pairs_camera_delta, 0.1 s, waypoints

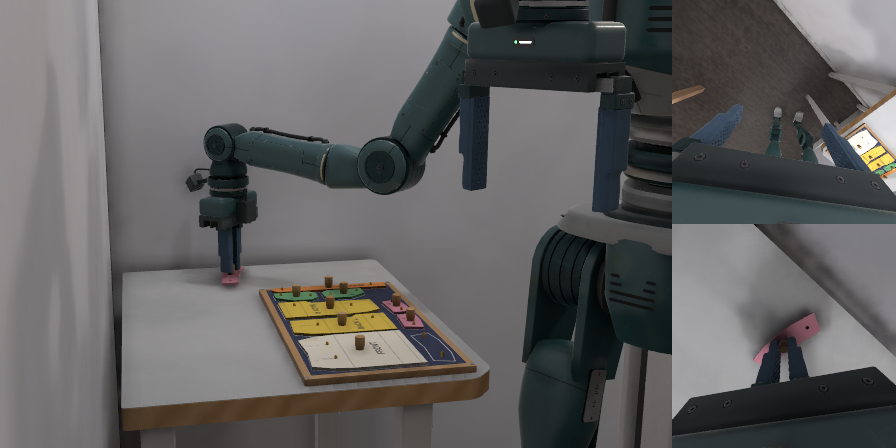R -181 69 1560, 0 98 21, 45 -19 87, 12. L 153 -31 698, 0 98 21, -67 -16 73, 110. Base. Camera 423, 0 -98 -21

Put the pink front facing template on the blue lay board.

R: position x=+19 y=-27 z=-29 rotation rx=+0.2 ry=-11.9 rz=-2.9 grip=-12 | L: position x=+0 y=+0 z=+0 | base forward=+0 left=+0 turn_left=+0.0
